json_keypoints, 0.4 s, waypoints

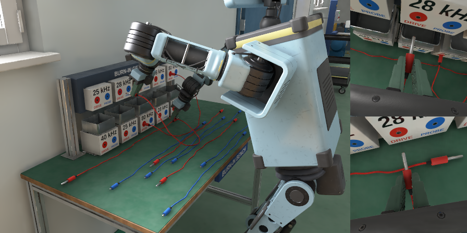R 567 -170 52, 49 0 -87, 1 -100 0, 12. L 588 112 248, 49 0 -87, 0 -100 0, 12. Base. Camera -240 1129 624, 49 -80 -35, -85 -52 0
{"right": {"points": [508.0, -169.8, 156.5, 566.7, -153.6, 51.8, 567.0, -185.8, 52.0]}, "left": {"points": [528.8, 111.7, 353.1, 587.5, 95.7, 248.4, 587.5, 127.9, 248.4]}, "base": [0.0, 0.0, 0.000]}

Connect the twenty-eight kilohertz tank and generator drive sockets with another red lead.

{"right": {"points": [521.0, -170.3, 157.0, 579.8, -160.0, 52.3, 579.9, -180.4, 52.4]}, "left": {"points": [540.8, 111.3, 353.0, 599.5, 101.3, 248.3, 599.5, 121.5, 248.4]}}
